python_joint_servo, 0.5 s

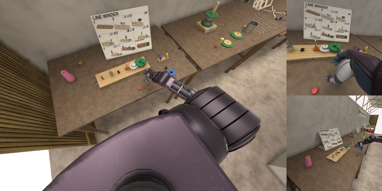R joints -10 39 -10 114 14 -50 77, 440 -239 84, 31 44 -85, 82 -57 0, 36, tips 13 15 104, 20 64 106, 6 64 105, -8 34 55, -18 32 50. Torso joints 791. Base. Head -30 66. Camera 101 -33 669, 35 -20 -91, -50 -87 0
arm.servo_j([-0.183, 0.689, -0.182, 1.998, 0.239, -0.868, 1.336])
arm.gripper.move(0.036)
arm.move_thumb(0.013, 0.015, 0.104)
arm.move_index(0.020, 0.064, 0.106)
arm.move_middle(0.006, 0.064, 0.105)
arm.move_ring(-0.008, 0.034, 0.055)
arm.move_little(-0.018, 0.032, 0.050)
torso.move(0.791)
base.move(0.000, 0.000, 0.000)
head.move(-0.524, 1.149)

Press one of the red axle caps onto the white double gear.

arm.servo_j([-0.360, 0.591, -0.145, 2.049, 0.102, -0.773, 1.370])
arm.move_little(-0.017, 0.032, 0.050)
